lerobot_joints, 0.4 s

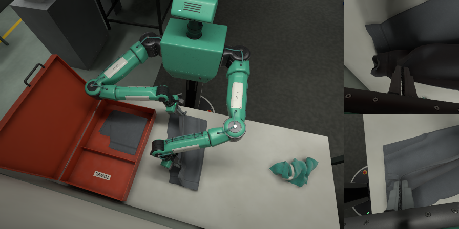R joints 79 36 -94 138 -111 61 15, 342 -3 960, 1 49 -87, 100 0 0, 3. L joints 83 8 -98 74 69 -105 -34, 647 57 914, 10 50 -86, -98 19 0, 3. Torso joints 654. Base. Camera 834 111 1944, -43 -15 -89, -25 97 -4
{"right_j1.pos": 79.0, "right_j2.pos": 36.1, "right_j3.pos": -94.0, "right_j4.pos": 138.4, "right_j5.pos": -111.4, "right_j6.pos": 61.2, "right_j7.pos": 14.8, "right_grip.pos": 3, "left_j1.pos": 83.2, "left_j2.pos": 7.6, "left_j3.pos": -98.0, "left_j4.pos": 74.5, "left_j5.pos": 68.8, "left_j6.pos": -105.1, "left_j7.pos": -34.0, "left_grip.pos": 3, "t1.pos": 654.5, "forward.pos": 0.0, "left.pos": 0.0, "turn_left.pos": 0.0}

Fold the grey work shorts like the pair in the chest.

{"right_j1.pos": 72.0, "right_j2.pos": 44.8, "right_j3.pos": -94.0, "right_j4.pos": 139.7, "right_j5.pos": -116.1, "right_j6.pos": 48.6, "right_j7.pos": 7.8, "right_grip.pos": 0, "left_j1.pos": 85.0, "left_j2.pos": 0.4, "left_j3.pos": -106.8, "left_j4.pos": 68.4, "left_j5.pos": 68.8, "left_j6.pos": -108.4, "left_j7.pos": -33.0, "left_grip.pos": 0, "t1.pos": 654.1, "forward.pos": 0.0, "left.pos": 0.0, "turn_left.pos": 0.0}
